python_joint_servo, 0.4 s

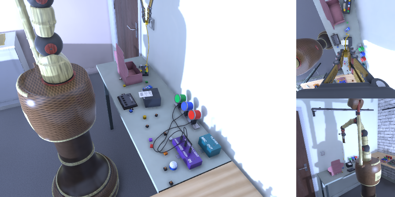R joints 3 5 16 88 0 71 109, 576 -31 562, -1 -1 -100, 93 -38 0, 11. Torso joints 412. Base. Camera -63 -1100 992, 40 66 -63, 86 -52 1
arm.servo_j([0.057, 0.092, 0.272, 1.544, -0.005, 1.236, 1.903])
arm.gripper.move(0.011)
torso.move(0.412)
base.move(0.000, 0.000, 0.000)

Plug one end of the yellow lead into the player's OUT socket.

arm.servo_j([0.059, 0.093, 0.271, 1.544, -0.004, 1.236, 1.901])
arm.gripper.move(0.000)
base.move(0.000, -0.004, -0.002)
